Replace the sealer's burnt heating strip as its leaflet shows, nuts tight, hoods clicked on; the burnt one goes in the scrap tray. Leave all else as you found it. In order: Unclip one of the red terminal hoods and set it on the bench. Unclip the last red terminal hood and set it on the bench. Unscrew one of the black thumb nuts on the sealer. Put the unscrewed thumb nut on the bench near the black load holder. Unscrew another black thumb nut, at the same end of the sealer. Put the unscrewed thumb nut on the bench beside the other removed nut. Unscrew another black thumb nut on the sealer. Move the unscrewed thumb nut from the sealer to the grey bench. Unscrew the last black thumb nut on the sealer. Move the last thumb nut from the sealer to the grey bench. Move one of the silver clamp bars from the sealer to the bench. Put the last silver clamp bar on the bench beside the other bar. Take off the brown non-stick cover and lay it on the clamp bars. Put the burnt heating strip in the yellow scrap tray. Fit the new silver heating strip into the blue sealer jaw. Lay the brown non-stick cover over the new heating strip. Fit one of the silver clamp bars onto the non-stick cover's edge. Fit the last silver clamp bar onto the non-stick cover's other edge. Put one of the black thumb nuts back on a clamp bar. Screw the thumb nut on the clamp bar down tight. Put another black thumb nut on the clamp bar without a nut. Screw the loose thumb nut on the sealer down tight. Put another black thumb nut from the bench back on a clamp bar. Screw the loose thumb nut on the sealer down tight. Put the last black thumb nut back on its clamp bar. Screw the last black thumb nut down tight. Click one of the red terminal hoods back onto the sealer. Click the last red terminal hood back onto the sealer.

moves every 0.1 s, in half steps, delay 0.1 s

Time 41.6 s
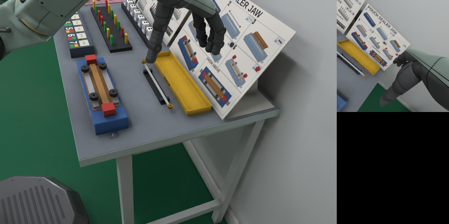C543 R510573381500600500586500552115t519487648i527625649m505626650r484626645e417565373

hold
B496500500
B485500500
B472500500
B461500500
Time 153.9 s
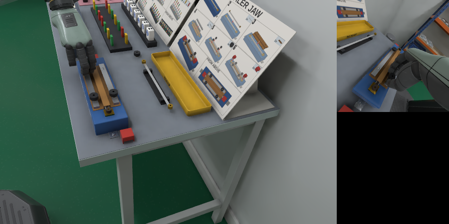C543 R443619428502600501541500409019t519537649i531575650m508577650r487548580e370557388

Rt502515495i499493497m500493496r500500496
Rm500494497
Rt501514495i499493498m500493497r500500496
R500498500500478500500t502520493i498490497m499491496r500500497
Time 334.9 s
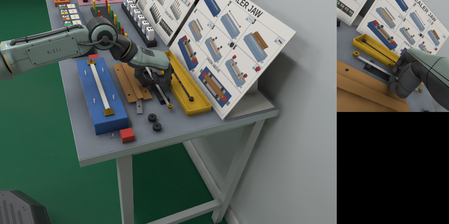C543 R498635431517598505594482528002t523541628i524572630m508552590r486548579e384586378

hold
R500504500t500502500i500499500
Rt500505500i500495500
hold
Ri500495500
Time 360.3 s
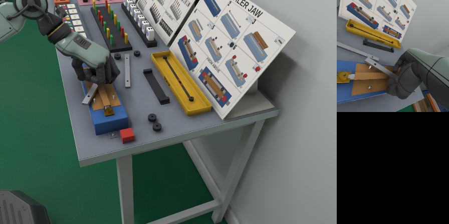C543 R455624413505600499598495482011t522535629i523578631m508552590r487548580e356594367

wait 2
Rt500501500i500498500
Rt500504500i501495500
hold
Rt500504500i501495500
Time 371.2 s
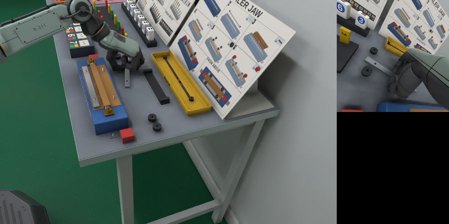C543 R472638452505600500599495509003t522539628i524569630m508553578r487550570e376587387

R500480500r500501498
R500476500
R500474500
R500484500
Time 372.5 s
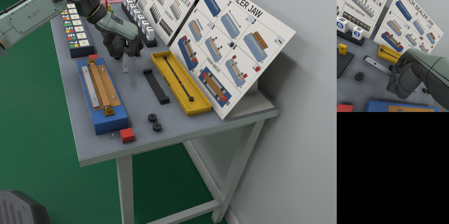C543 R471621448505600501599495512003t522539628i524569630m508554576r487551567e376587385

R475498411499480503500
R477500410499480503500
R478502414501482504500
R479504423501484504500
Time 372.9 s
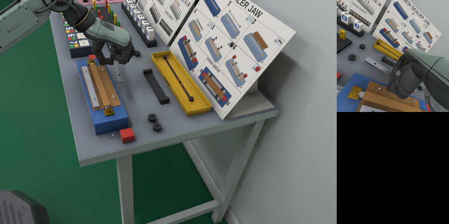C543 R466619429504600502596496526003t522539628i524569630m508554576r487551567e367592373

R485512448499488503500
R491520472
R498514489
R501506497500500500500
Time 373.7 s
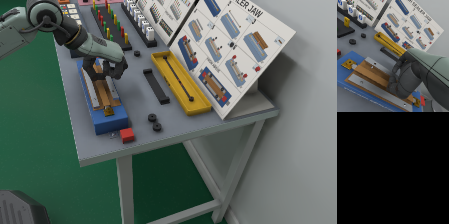C543 R463622416502600503594497535003t522539628i524569630m508554576r487551567e361593366

R500514500
R500512500
hold
hold
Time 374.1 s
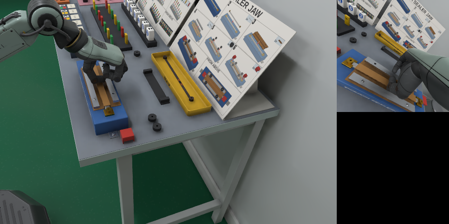C543 R462625417502600503594498535003t522539628i524569630m508554576r487551567e360594366

hold
R500502500498500504500
R503502501497500509500
R503502501495500510500
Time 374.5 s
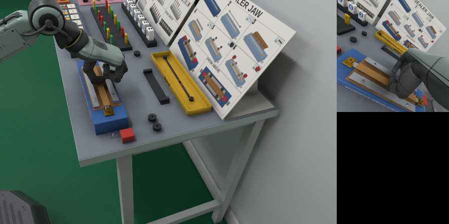C543 R462625417500600502594500535003t522539628i524570630m508554576r487551567e361593366

R501502502495500510500
R501502502496500512500
R501502502496500512500
R503502501495500510500
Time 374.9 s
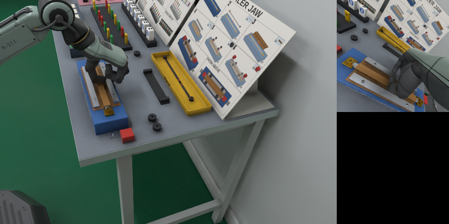C543 R462626417491600498593509535003t522539628i524570630m508554576r487551567e366592369

R500502500495500510500t500505498i501494498
R500502500t500502499i500498499
Rt500499500i500501500
hold
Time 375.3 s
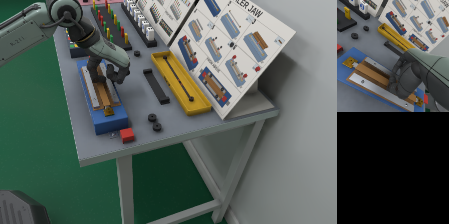C543 R462626417485599496593516534003t522539628i524570631m508554576r487551567e370591371

Rt500499500i500501500
Rt500498500i500501500
Rt500496500i499503500
Rt500495501i499503500
R500500500t500495501
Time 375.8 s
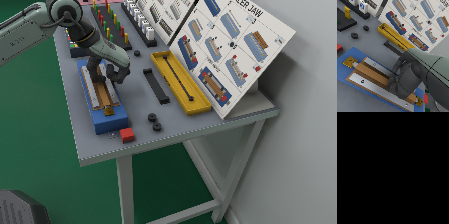C543 R462626417485599496593516534006t522537628i524572631m508554576r487551567e370591371

Ri500501500
hold
hold
R500488500
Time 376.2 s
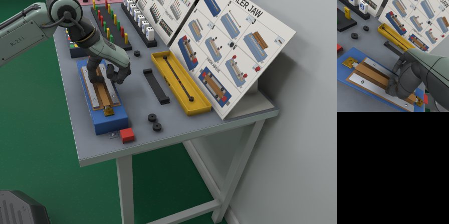C543 R462626417485599496593516534011t522533628i524574631m508554576r487551567e370591371

R500472500501500494500
R500460500504500488500t500502500i500502500m500499505r500498504
R497454499505500482500t500504500m500498508r500499506
R497456499505500482500m500498509r500500508
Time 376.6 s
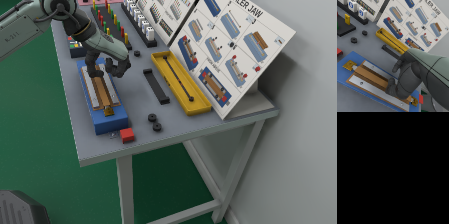C543 R463619417491600498593509535011t522534629i524575631m508553579r487550569e369592370

R500464500503500486500m500500507r500499507
R500482500503500493500m500501505r500499506
hold
Rm500500502
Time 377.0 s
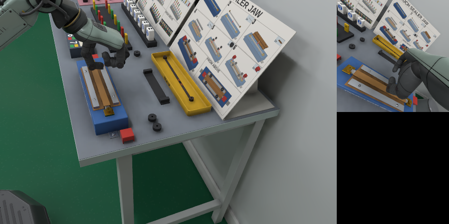C543 R463613417500600500594500535008t522537628i524576631m508552588r487549578e366592369

Rr500500501
R500498500
Rt500496505i499505506m499500505
Rt500483516i500520517m498506526
Rt499467520i500538519m498532551
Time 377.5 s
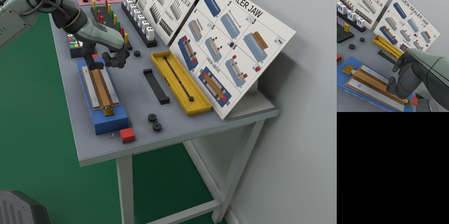C543 R463613417500600500594500535009t522536629i524577632m508552590r487549579e366592369

Rt501458514i505541511m499561553
Rt499467504i503526501m502565533
Rt498482498i506510498m502539509
Ri504504499m502520500
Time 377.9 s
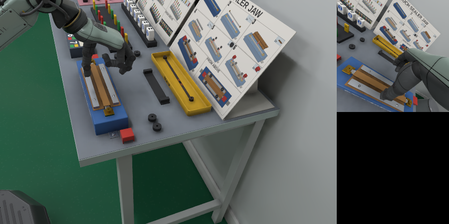C543 R463613417500600500594500535101t522493649i526621650m507606650r487549579e366592369

hold
Rt499499500
hold
hold
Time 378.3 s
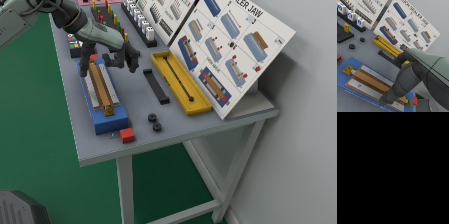C543 R463613417500600500594500535115t520487647i530626649m508626650r487549579e366592369

hold
hold
R500502500
hold
Re494488499
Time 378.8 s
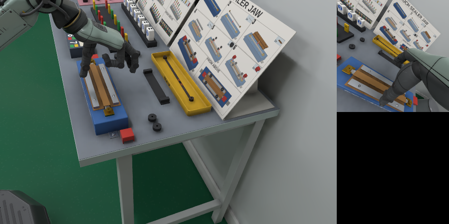C543 R463613417500600500594500535115t519487648i530625649m508626650r487549579e366592369

Re491480497
Re490474495
Re487472494
R500502500e487468494
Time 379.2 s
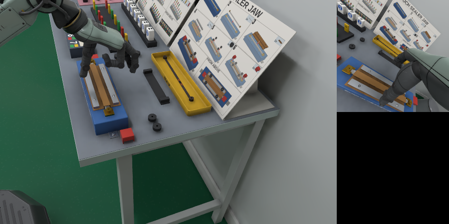C543 R463613417500600500594500535115t519487648i530625649m508626650r487549579e364589368

Re487466494
Re487464494
Re487462494
Re490462495
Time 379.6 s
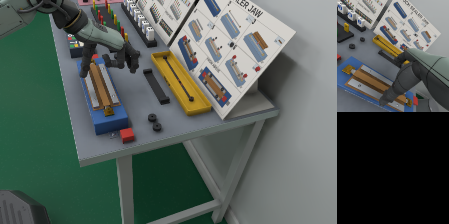C543 R463613417500600500594500535115t519487648i530625649m508626650r487549579e362581367

Re490462495
Re491462497
Re491462497
R500498500e493464497
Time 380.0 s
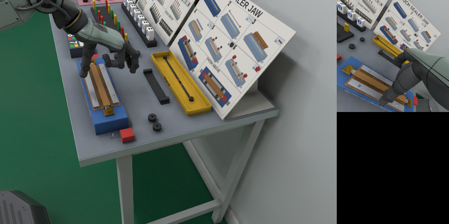C543 R463613417499600500594501535115t519487648i530625649m508626650r487549579e360572366

Re494470499
Re496476498
Re496480498
R500498500
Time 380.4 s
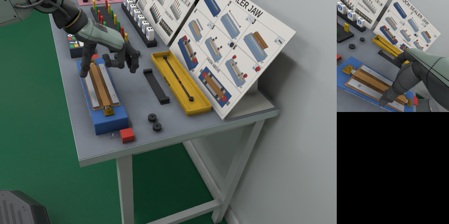C543 R463613417500600500594500535115t519487648i530625649m508626650r487549579e359565366

Re497492499
hold
hold
hold
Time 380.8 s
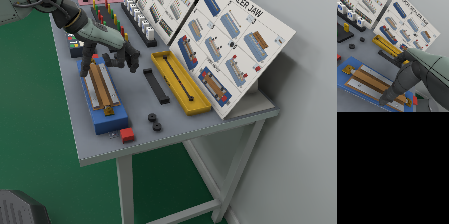C543 R463613417500600500594500535115t519487648i530625649m508626650r487549579e359563365

hold
R502494499t500502501i500494501m500497500
R504490495t500505501i500491501m500494500
R512492490t500509501i500489501m500491500
R517498486t500510500i501490500m500490500
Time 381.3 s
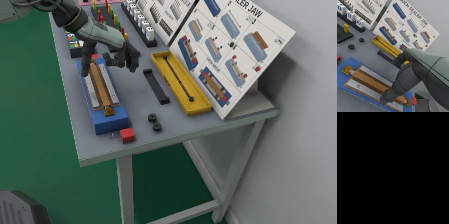C543 R463612416500600500594500535110t520491648i530618650m508622650r487549579e359563365

R522500483500498500500t500511500i501490500m500489500
R527498483t500510500i500489500m500489500
R527498480t500511500i500489500m500489500
R527500480t500511500i500489500m500489500
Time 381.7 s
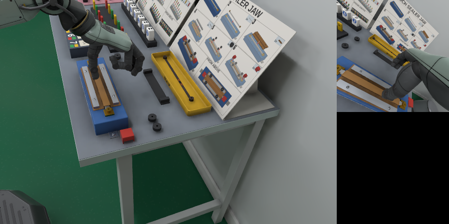C543 R469612412500600500593500536083t520504649i531605650m508608650r487549579e362563366

R529500479t500512500i500489500m500489500
R528500477t500511500i500489500m500489500
R528500477t500510500i500489500m500489500
R529498479499498498500t500509500i500493500m500489500
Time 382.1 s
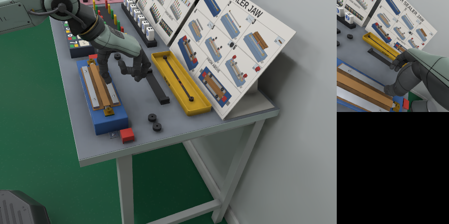C543 R475612407500600501593500536055t520518649i531591650m508594650r487549579e366562366

R529500479t500509500i500494500m500489500
R527500480t500509500i500495500m500495500
R528498477t500503500m500496500
R528498477t500503500
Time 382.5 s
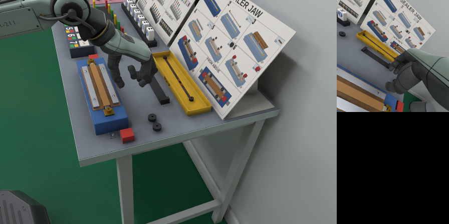C543 R482612402500600500593500537035t520528649i531582650m508583650r487549579e371561366

R529500479t500502499i500498499m500497499
R529500479t500501500i500501500m500499500
R528502477500498500500t500501500i500501500
R527502480
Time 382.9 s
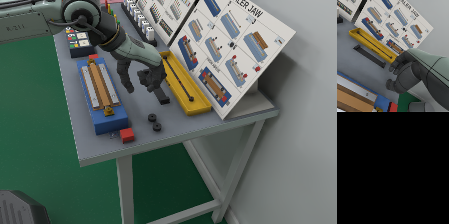C543 R488612397500600500593500537032t520530648i531581650m508581649r487549579e377559366

R526508481m500501500
R526512481
R521520484
R516526487
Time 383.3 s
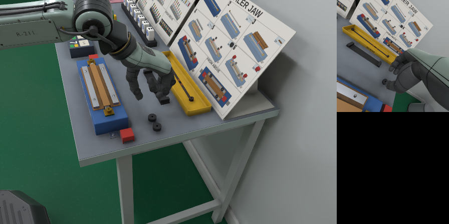C543 R494614393500600500593500537032t520530649i531582650m508582650r487549579e382558365

R509530492
R504530495
R502526499
R500520500
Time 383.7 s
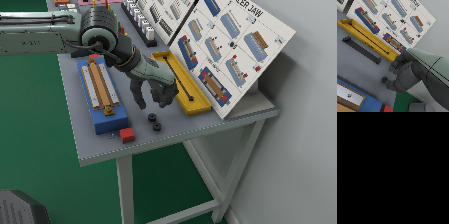C543 R496621391500600500593500537032t520531649i531582650m508582650r487549579e385557365

R500516500
R500512500
hold
hold
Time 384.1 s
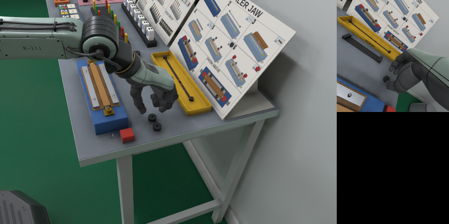C543 R496624391500600500593500537032t520531649i531582650m508582650r487549579e385557365

hold
hold
R500522500
R500542500
R500540500
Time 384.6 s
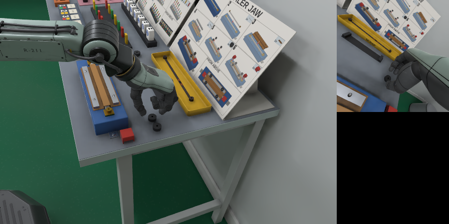C543 R496628391500600500593500537032t520531649i531582650m508582650r487549579e385556365

R500530500
R500516500
hold
hold
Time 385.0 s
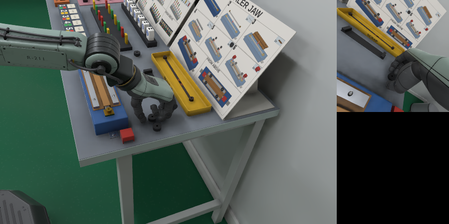C543 R496633391500600500593500537032t520531649i531582650m508582650r487549579e387556365

Rt500501500i500498500m500499500
Rt500505500i500495500m500495500
Rt500508500i500495500m500492500
Rt500504500i500495500m500495500
Rt500504500i500495500m500495500
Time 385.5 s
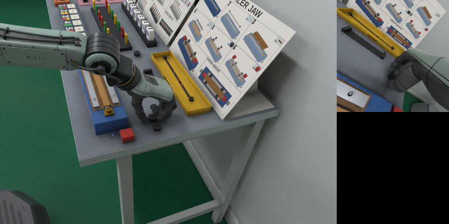C543 R496633391500600500593500537024t520535649i531578650m508578650r487549579e387556365

Rt500503500i500495500m500496500
Rt500499500i500499500m500499500
Rt501513496i499494498m499495497r500500499
Rt502526490i498489495m499489494r500500496
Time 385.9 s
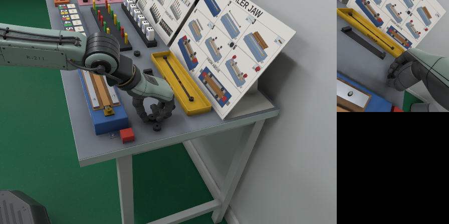C543 R496633391500600500593500537018t520537649i531574650m508574650r487549579e387556365

Rt503531487i498486494m499486493
Rt503531487i497484494m499486494r500500496
Rt503531487m499485493r500500497
Ri497483494m500484493r500500497
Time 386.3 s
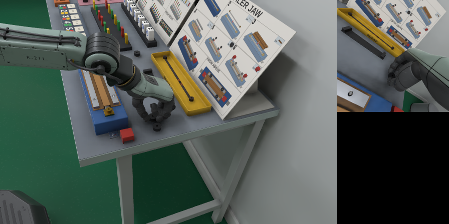C543 R496633391500600500593500537012t520541647i531573649m507573649r487549575e387556365

R500496500i497482493m500484493r500501497
R500476500t503530488i497483494m500485494r500501497
R497452499t502528489i497484495m499486494r500501497
R496426501500496500500t502526490i498485495m500487494r500501497
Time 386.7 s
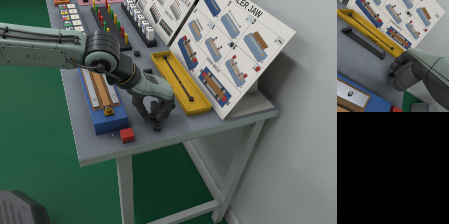C543 R496631391500600500593500537012t520541647i531573649m507572649r487550572e386556365

R494412502500488500500t502524491i498486495m500488494r500501497
R479428501498470501500t501521492i498488495m500489495
R465458501499452503500t501519493i497489496m500490496r500501499
R459482503501444502500t501518494i498490496m500491496
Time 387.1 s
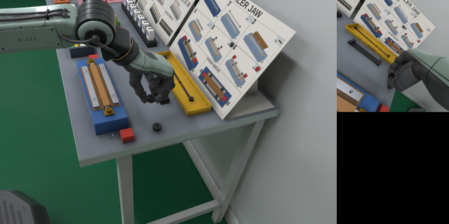C543 R493614392501600500588499548013t520540648i531572650m508573649r487551568e383557364

R460494505501440502500t501519494
R459500503501440502500t501521493i498489496m499490496
R459500503501442502500t502522492
R457502504499442503500t502523491m499490495
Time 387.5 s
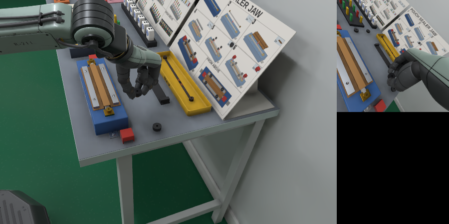C543 R484612392501600500559500581013t520540648i531572649m508572649r487552568e384557361

R458500506499440503500t502524491i498488496m500489495
R459500503501440502500t502526490i498487495m500488494
R459500503501442502500t503527490i497486495m500487494
R459500503499442503500
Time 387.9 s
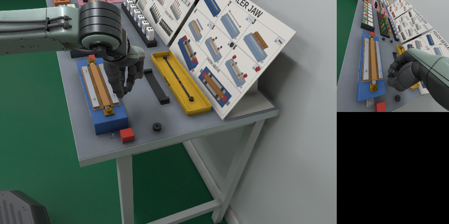C543 R475612393501600500517500598013t520540647i531572649m508573649r487552568e388555361

R459500503499442503500t503526490
R457500504499442503500t502525490i498487495m499488494
R458500506499440503500t502524491m499489495
R458502506499440503500t502523491
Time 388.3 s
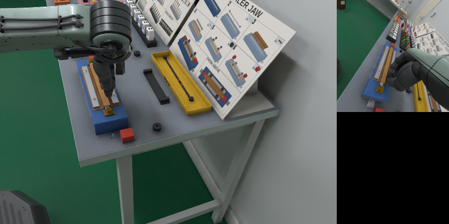C543 R465612394501600500473501596013t520540648i530572649m508572649r487552568e392553362

R460508505501444502500i498488496
R471522502499460503500
R484532501499476503500
R493522500
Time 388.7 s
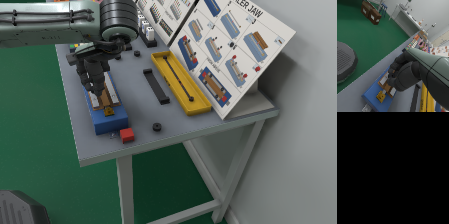C543 R457614395501600500438501579013t520541647i531572649m507572649r487552568e395552365

hold
hold
R500504500
R501508502
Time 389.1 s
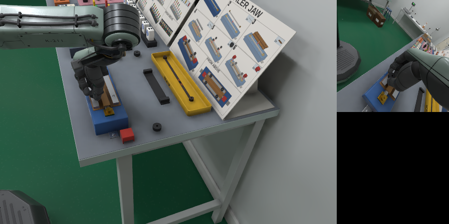C543 R456617395500600500435500576012t520541647i531572649m507572649r487552568e395552365

R501508502
R501506502500506500500
R500504500500538500500
R497500499499572498500
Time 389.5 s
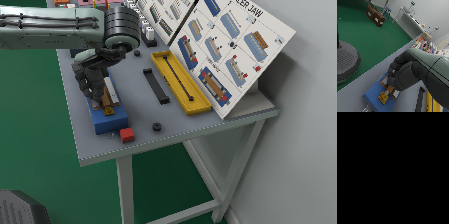C543 R456619395500600500436500577012t520541647i531572649m507572649r487552568e395551365

R497500499501586497500
R497500499502590499500
R497500499500590500500
R498500501499588498500
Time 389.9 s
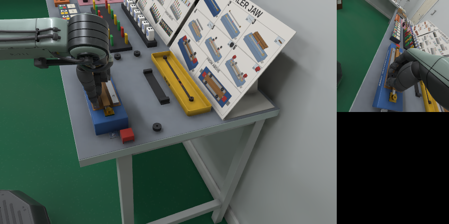C543 R456619395499600500492500600012t520541647i531572649m507572649r487552568e378559361

R498500501501582497500t501523492i497487495
R498500501501576497500
R498500501499572498500
R498500501499568498500
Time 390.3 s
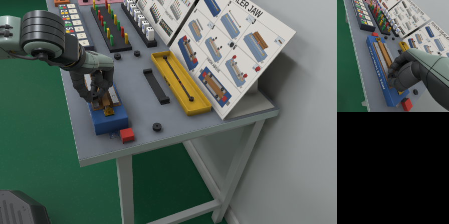C543 R456619395499600500552500585012t519540648i531572649m507572649r487552568e359563361

R498500501501560497500
R498500501501556497500
R500500500499554498500
R500500500500550500500
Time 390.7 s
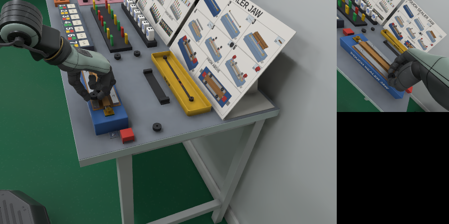C543 R455619395500600500586500552012t518540648i531572649m507572649r487552568e348564360

R500500500500548500500
R500500500499548498500
R500500500499548498500
R500500500500550500500t503523492m501490496
